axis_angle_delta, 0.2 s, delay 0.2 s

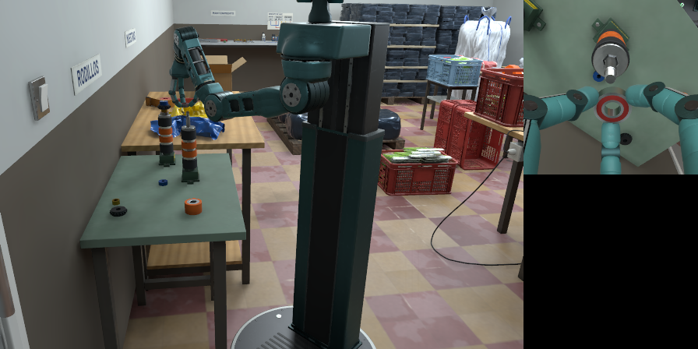R 55 -565 303, 0 0 -100, 43 90 0, 30, tips 0 -21 152, 21 12 152, -21 12 152. Base. Camera 1015 725 636, -68 -64 -36, -69 73 2

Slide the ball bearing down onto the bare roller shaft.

position: -0.5 -0.1 -0.2; rotation: 0.74 -0.67 0.03 0.2; gripper: 1.5; thumb: 0.0 0.8 -0.3; index: -1.0 -0.6 -0.4; middle: 1.0 -0.5 -0.4
base: 0.0 0.0 0.0
